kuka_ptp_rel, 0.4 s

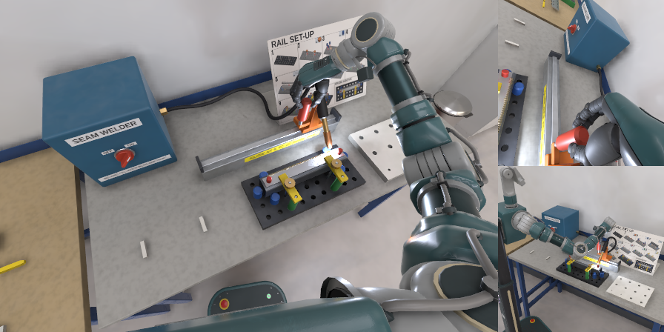R joints 47 42 -27 75 83 -91 -60, 587 -252 221, 0 -1 -100, 26 96 -1, 22, tips 15 27 125, 24 62 126, 6 66 126, -10 43 56, -22 42 51. Torso joints 845. Base. Head -9 59. Camera 122 -13 700, 50 -7 -86, -15 -99 0

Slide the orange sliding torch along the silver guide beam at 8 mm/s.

PTP_REL {A1 0.20, A2 0.06, A3 0.04, A4 -0.60, A5 0.06, A6 -0.14, A7 -0.51}
GRIP(6.3)
